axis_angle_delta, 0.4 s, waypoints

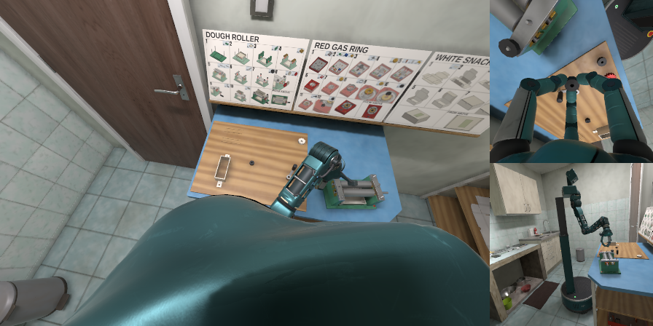R 262 -398 130, 0 0 -100, 5 100 0, 18, tips 0 -17 152, 16 9 152, -15 9 152. Base. Camera 91 -22 812, 45 -16 -88, -34 -94 0

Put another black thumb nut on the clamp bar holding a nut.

position: -6.0 -4.7 1.3; rotation: -0.03 -0.02 -1.00 6.2; gripper: 0.3; thumb: 0.0 1.0 -0.5; index: -1.5 -1.0 -0.9; middle: 1.5 -0.8 -0.8
base: 0.0 0.0 0.0
